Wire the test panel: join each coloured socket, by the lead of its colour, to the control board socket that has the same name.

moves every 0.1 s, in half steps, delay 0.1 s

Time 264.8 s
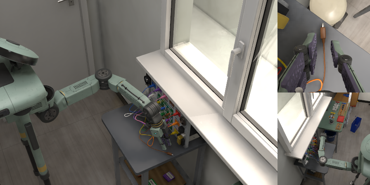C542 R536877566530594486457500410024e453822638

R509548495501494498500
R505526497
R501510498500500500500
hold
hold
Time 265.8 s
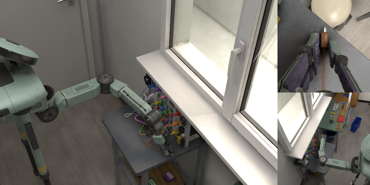C542 R538887566532594488462501408012e454826636

hold
hold
hold
hold
hold
R479492491498488499500
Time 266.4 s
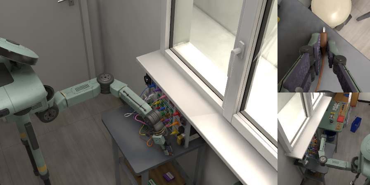C542 R538887566532594488461501408011e454826636

R457480483498476499500
R443466481500468497500
R441458487498466499500e492464509
R446448499498464499500
R453434513500464497500
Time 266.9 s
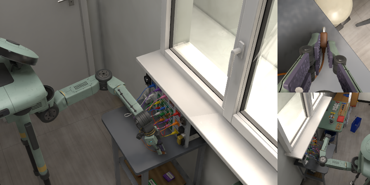C542 R527880562536593494484500401011e452822639

R463418529499466494500
R471408541499468494500e474446522
R478404549499468494500e471438520
R478404549502470494500e470440517
R481404552502470494500e470444514
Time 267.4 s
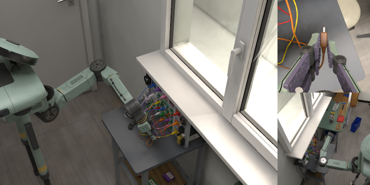C542 R518858571541591505514499401011e446809644

R485408555502468494500e470450514
R499418567504468493500e469452513
R514432574504470493500e471462513
R533454579505476491500e477478512
R544474575505482491500e485490509
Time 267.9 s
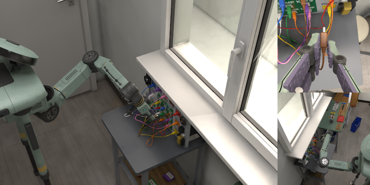C542 R517837587544588519540500408011e438797648

R553492565502488494500e496502505
R557500550501492496500e507508498
R556506539e514510493
R548508527e512508492
R528506516e507504495
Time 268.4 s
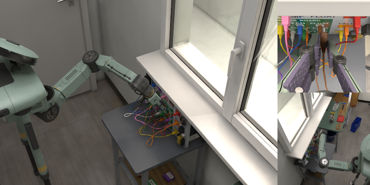C542 R531836602545586524547500412011e438797648

Re504504498
hold
hold
hold
hold
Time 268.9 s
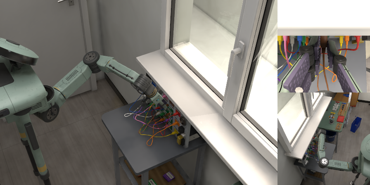C542 R533837603545586524547500412011e439798648

hold
R506498502
R512498505
R513500506
R511500506
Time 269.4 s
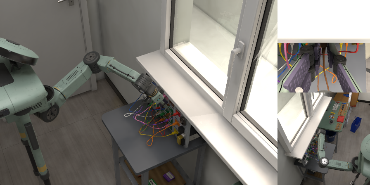C542 R535837604545586524547500412011e439798648

R509500505
R507500504
R506502502
R506500502501500498500
R504496501505500491500
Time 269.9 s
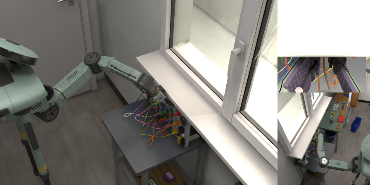C542 R537837605545586524547500412011e440799647

R503492500510500482500
R503488500511500478500
R502490501511502478500e484488510
R506494502508502484500
R509498505
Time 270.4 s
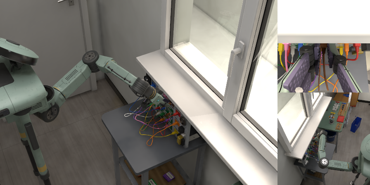C542 R536836605556577530547500412011e438798649

R513500506
R516502508
R519504508
R516504508
hold
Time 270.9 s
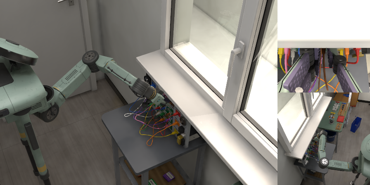C542 R538836605557576531547501412011e438798649

R515504507
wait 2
R511504506
R507504504
R504502501
R500502500
hold
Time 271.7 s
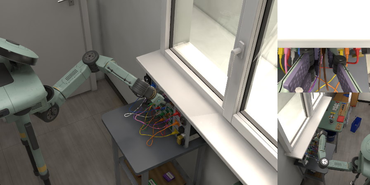C542 R538836605557576531547501412011e438798649

hold
R500500500500500500513
hold
hold
hold
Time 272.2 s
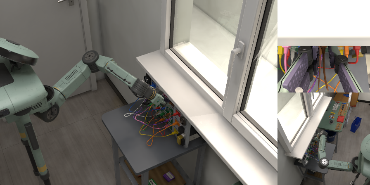C542 R538836605558575531547500412019e438798649

hold
hold
R479484488500500500512
R454468475499500502500e485476503
R431456467496500507500e479466503
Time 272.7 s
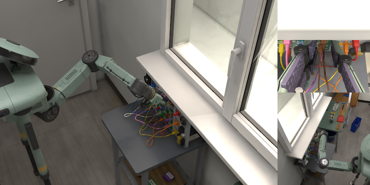C542 R535834604558575531547500412024e437797649

R417456468494500513500e476468504
R405466471493500515500e471474510
R400482477493500515500e468484517
R398500486493498515500e467494524
R397514493492498516500e463502529
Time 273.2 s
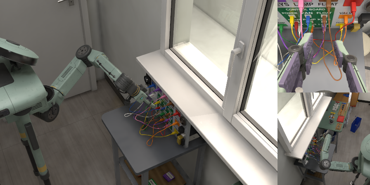C542 R512825596550582527547500412036e430790652

R393526497492500516500
R393530500492500516500
R394532503492500516500
R399532502492500516500e459520531
R402532502493498518500e459514528
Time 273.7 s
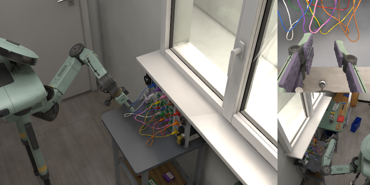C542 R485832595540589521547500412036e420794660

R411528501493498515500
R429522501494500513500
R452516502497500510500
R473510501
hold
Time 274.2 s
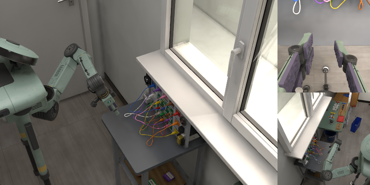C542 R467838596531594517547500412036e411797666

hold
hold
hold
hold
hold
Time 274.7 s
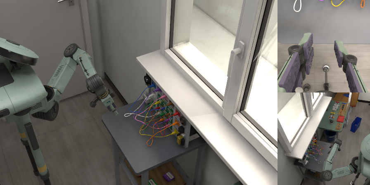C542 R467838596530594517547501412036e411798666

hold
hold
hold
hold
hold
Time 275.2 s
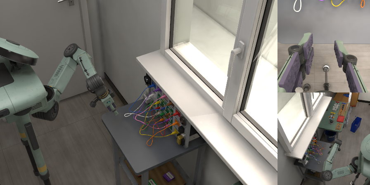C542 R467838596530594517547501412036e411798666

done
